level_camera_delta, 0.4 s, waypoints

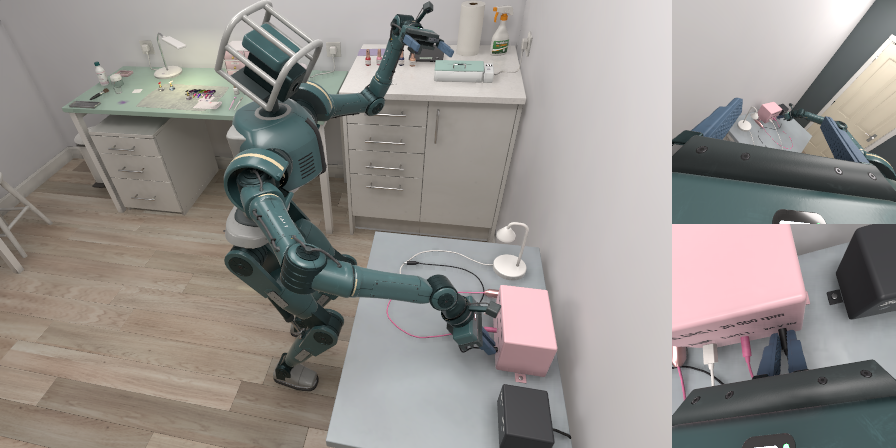R 297 913 597, 59 80 -14, -22 -1 -98, 11. L 253 475 1313, 32 7 -95, -89 -32 -32, 110. Base. Camera 962, -4 65 76, 100 7 0

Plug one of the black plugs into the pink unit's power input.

R499500500500500499489 L500500500 B500500500
